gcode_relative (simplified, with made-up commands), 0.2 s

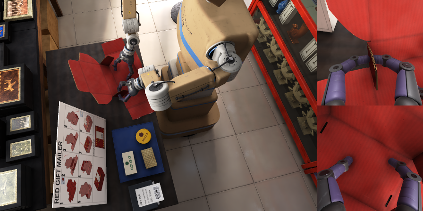R 441 -20 18, 38 29 -88, 61 -79 1, 77, tips 0 -46 146, 0 47 146. L 483 126 48, 73 -10 -68, -1 -99 13, 0, tips 0 9 130, 0 -7 131. Base. Camera 441 700 1191, -13 -38 -92, -97 23 4

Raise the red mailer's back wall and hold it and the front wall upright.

T1 G91 G1 X0.0 Y0.0 Z0.0 A0.0 B0.0 C0.0 S75.1
T1 M100 (index) 0.0 -1.0 0.0
T2 G91 G1 X11.2 Y0.7 Z3.7 A0.1 B0.9 C-0.1 S0.0
